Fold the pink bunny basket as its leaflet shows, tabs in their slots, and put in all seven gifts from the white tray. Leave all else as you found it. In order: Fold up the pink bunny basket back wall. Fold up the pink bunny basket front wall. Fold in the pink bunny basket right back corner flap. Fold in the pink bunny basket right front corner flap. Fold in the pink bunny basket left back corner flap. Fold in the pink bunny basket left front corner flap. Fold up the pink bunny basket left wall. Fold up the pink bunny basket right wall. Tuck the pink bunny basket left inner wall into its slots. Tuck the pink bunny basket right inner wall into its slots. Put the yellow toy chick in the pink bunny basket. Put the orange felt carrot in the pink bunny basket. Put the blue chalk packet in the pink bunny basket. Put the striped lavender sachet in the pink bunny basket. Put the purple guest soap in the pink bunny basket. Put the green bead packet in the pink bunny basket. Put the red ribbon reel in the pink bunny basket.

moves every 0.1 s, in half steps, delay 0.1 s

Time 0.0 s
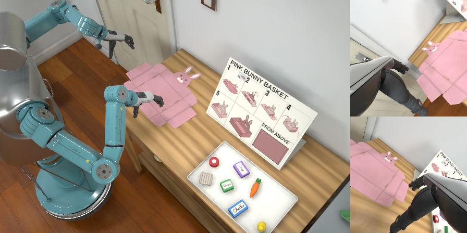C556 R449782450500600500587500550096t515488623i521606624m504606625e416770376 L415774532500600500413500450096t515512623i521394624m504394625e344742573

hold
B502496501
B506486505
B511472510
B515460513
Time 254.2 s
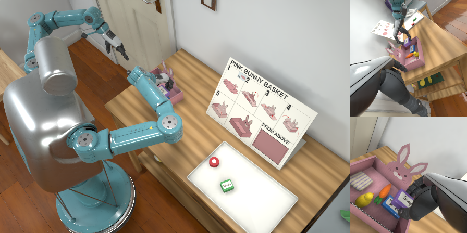C556 R463800489501600501581499558037t514520625i521571626m504572625e476755408 L406787541499600500413499549072t515512623i516394623m507456575e317751563

R503554503
R501538498
R500520500
R500508500
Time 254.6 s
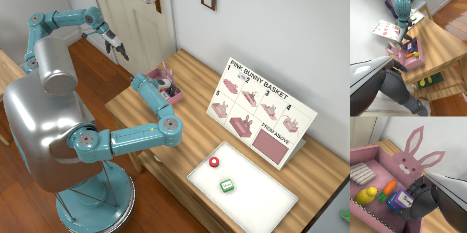C556 R464811490502600501581498558037t514520625i521572626m504572625e476761409 L406787541499600500413499549072t515512623i516394623m507456575e317751563

hold
hold
hold
hold
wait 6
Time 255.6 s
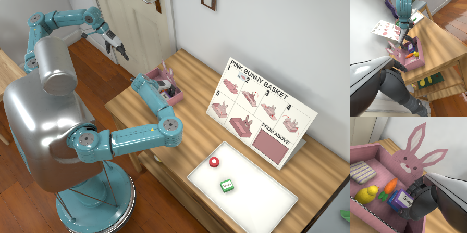C556 R464812490502600501581498558037t514519625i521572626m504572625e476762409 L406787541499600500413499549072t515512623i516394623m507456575e317751563

Rt501511498i500493499
Rt500505499i500497499m500498499
R500498500t500499500i500501500m500501500
R500492500t500499500
R500474500t500499500i500502500m500502500
R499454497t500498500i500502500m500503500e503470497
R496434483t500496500i500505500m500505500e505460487
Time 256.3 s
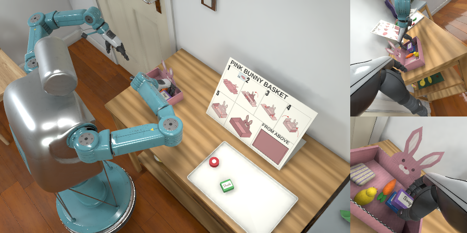C556 R464808490502600501581498558041t514517625i521574626m504574625e476761409 L406787541499600500413499549072t515512623i516394623m507456575e317751563

R497426464t501491500i500510500m500509500e509458471
R515436429499504502500t501488500i500514500m500513500e513466432
R541452396499506502500t501489500i500513500m500512500e511478388
R559472377499508502500e502490361
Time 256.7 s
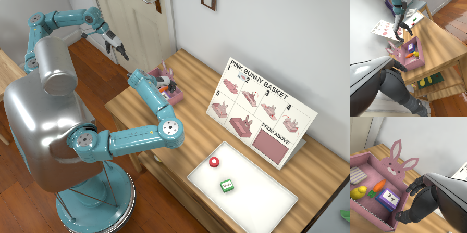C556 R465794479501600501582498557063t515508625i521586626m504585626e477753402 L406788541499600500413499549072t515512623i516394623m507456575e317752563

R568488374500508500500e488498349
R573498378500508500500e473502350
R573498378498508499500
R573500378497508501500
